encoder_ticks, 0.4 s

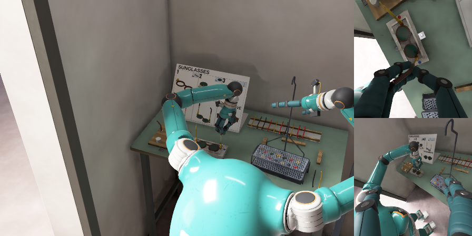R joints 98 59 -17 117 -69 82 -43, 335 -30 483, 23 78 -58, 78 -51 -37, 126, tips 0 -75 146, 12 74 147, -12 74 147. L joints 84 71 -64 93 -86 104 26, 468 328 132, -16 13 -98, 95 -26 -19, 0, tips 0 6 144, 12 -11 147, -12 -1 143. Torso joints 469. Base. Camera -856 -442 1312, 64 50 -58, 60 -80 -3
3164,2720,1852,3381,1261,2984,1563,126,0,-75,146,12,74,147,-12,74,147,3009,2854,1325,3109,1069,3230,2339,0,0,6,144,12,-11,147,-12,-1,143,469,0,0,2048

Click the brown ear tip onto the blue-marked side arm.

3165,2721,1852,3382,1262,2984,1563,126,0,-75,146,12,74,147,-12,74,147,3007,2856,1325,3114,1069,3228,2337,26,0,24,145,12,-26,147,-12,-22,146,469,0,0,2048
